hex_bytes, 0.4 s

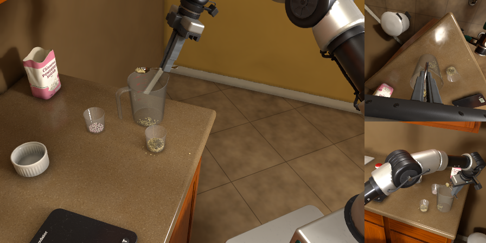R -21 557 880, -35 92 -18, 44 0 -90, 7. Camera 728, 3 66 75, 100 -5 0

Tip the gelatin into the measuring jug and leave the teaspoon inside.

7B57A277B8D4A2E63DFFF
